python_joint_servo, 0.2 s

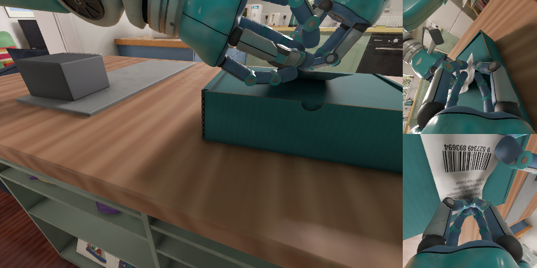R joints 74 28 -48 84 85 -85 17, 499 -6 926, -2 44 -90, 68 67 32, 0, tips 0 -5 119, 4 0 122, 0 6 121, -4 0 121. L joints 67 59 -72 130 -145 19 -56, 401 8 958, 30 -90 -33, -95 -25 -17, 16, tips 0 15 123, 14 0 123, 0 -15 124, -20 0 125. Torso joints 375. Base. Head 20 31. Camera 162 31 988, 80 29 -52, 34 -94 0
right.servo_j([1.288, 0.484, -0.834, 1.465, 1.478, -1.490, 0.290])
right.gripper.move(0.000)
right.move_thumb(0.000, -0.005, 0.119)
right.move_index(0.004, 0.000, 0.122)
right.move_middle(0.000, 0.006, 0.121)
right.move_ring(-0.004, 0.000, 0.121)
left.servo_j([1.178, 1.022, -1.264, 2.269, -2.530, 0.336, -0.973])
left.gripper.move(0.016)
left.move_thumb(0.000, 0.015, 0.123)
left.move_index(0.014, 0.000, 0.123)
left.move_middle(0.000, -0.015, 0.124)
left.move_ring(-0.020, 0.000, 0.125)
torso.move(0.375)
base.move(0.000, 0.000, 0.000)
head.move(0.351, 0.548)

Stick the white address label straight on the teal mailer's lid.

right.servo_j([1.278, 0.479, -0.845, 1.457, 1.470, -1.486, 0.285])
right.move_thumb(0.000, 0.015, 0.104)
right.move_index(-0.031, 0.000, 0.088)
right.move_middle(0.000, -0.028, 0.091)
right.move_ring(0.028, 0.000, 0.091)
left.servo_j([1.181, 1.027, -1.265, 2.277, -2.525, 0.333, -0.971])
left.gripper.move(0.017)
left.move_ring(-0.012, 0.000, 0.121)
